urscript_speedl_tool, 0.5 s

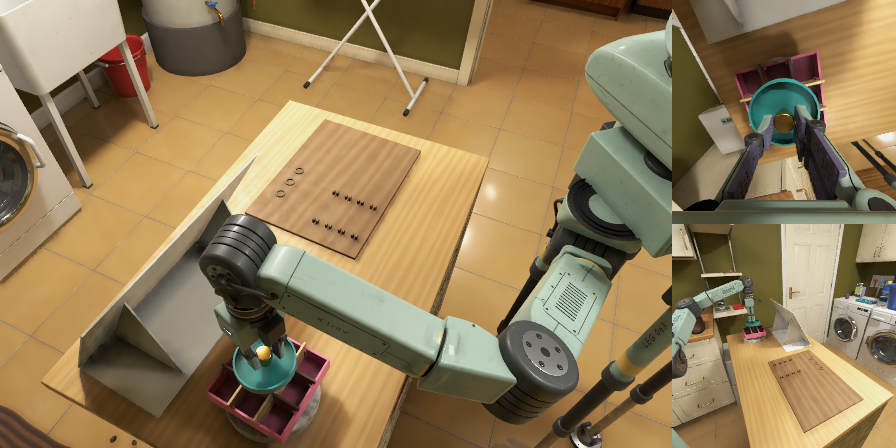R -108 690 331, 0 100 0, 68 0 73, 25. Base. Camera 861, 0 76 65, 100 0 0

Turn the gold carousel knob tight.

speedl(in_tool([0.001, -0.001, 0.000, 0.01, 0.00, 1.98]), a=5)
rq_move(226)
set_base([0.000, 0.000, 0.000])
